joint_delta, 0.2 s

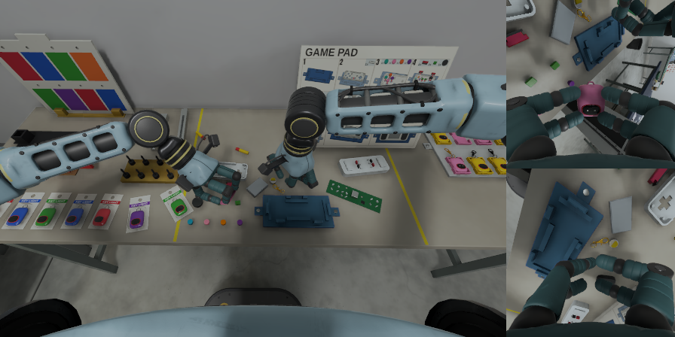R joints 98 34 -109 113 91 -75 44, 408 -91 849, 1 -1 -100, 84 54 0, 0, tips 2 1 131, 19 14 108, -19 13 108, -19 -13 108. L joints 66 55 -80 117 113 -63 116, 341 49 877, -30 -64 -71, -30 -64 71, 22, tips 18 19 107, 19 -19 107, -19 -17 106, -19 17 106. Torso joints 636. Base. Head 0 56. Camera 125 1 1324, 56 0 -83, 0 -100 0

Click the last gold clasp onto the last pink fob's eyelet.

R497497501491508498492500t499500500i500500499m500500498r500499499 L500500500500500500500485t500489492i500517487m500515488r500486489 B500500500 E500500
